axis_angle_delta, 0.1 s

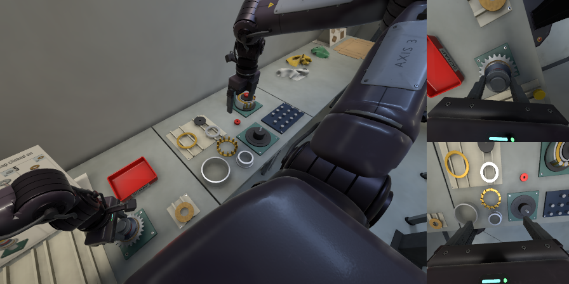R 416 -462 282, 0 0 -100, 0 -100 0, 110. L 374 108 118, 0 0 -100, -87 50 0, 51. Base. Camera 112 -51 674, 46 -41 -79, -66 -75 0

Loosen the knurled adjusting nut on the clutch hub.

right position: 0.0 0.0 -0.1; rotation: -0.40 -0.92 0.02 0.1
left position: 0.0 -0.1 -0.1; rotation: 0.00 0.00 1.00 27.0; gripper: 4.1
base: 0.0 0.0 0.0
